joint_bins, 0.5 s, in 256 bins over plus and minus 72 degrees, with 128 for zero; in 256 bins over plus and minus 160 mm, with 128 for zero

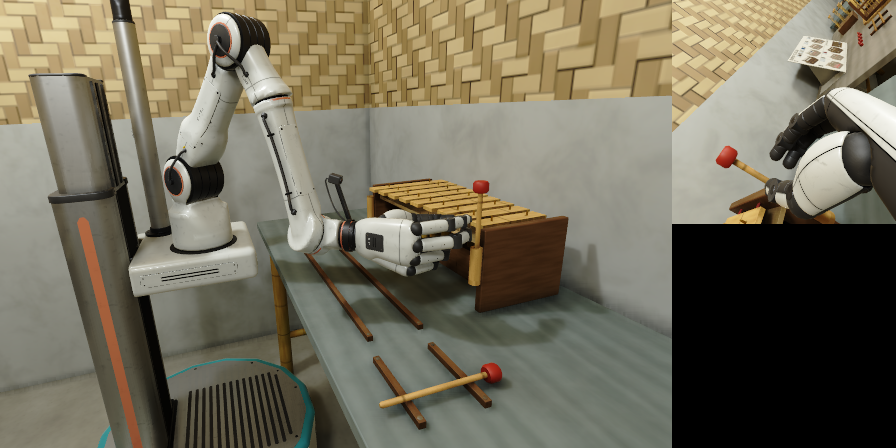R joints 52 30 134 11 -89 120, 544 -417 209, 100 1 0, 1 -100 0, 23, tips 21 44 177, 34 89 178, 9 89 178, -14 57 93, -30 55 84. Torso joints 417. Base. Camera 111 -1031 434, 28 91 -29, 95 -31 -4

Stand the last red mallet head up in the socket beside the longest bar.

130 105 133 116 151 126 48 128 127 128 128 130 128 128 129 128 128 128 128 128 128 128 128 128 128 128
